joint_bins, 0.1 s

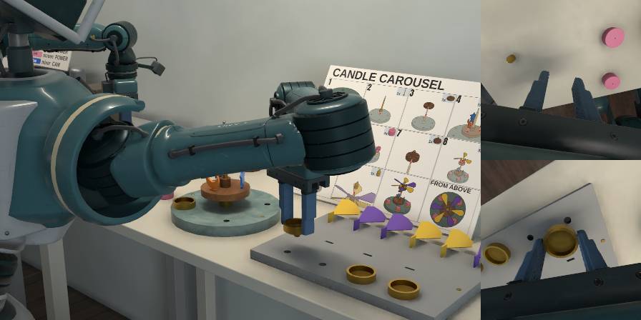R joints 123 66 -118 125 -79 85 -116, 363 -273 57, 1 -1 -100, 15 99 -1, 46. L joints 129 61 -116 118 -70 90 -152, 379 265 116, 0 1 -100, -42 -91 0, 34. Torso joints 264. Base. Camera -432 -1010 496, 64 71 -29, 74 -67 -1

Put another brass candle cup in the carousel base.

127 108 130 127 132 121 124 83 128 128 128 128 128 128 128 79 127 128 128 128
